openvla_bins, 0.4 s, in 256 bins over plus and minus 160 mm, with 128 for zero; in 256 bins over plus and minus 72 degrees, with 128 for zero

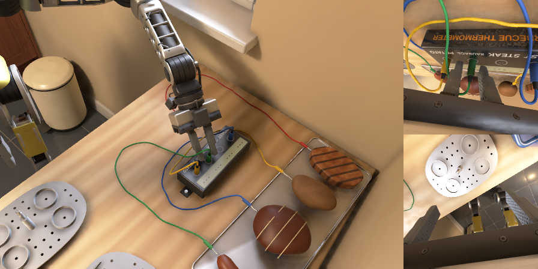R -394 67 558, -6 60 80, -87 36 -34, 110. L 12 45 795, 29 92 26, 86 -37 34, 26. Base. Camera 718, 6 -60 -80

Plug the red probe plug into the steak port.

128 128 128 128 128 128 255 121 104 121 130 133 129 75 128 128 128
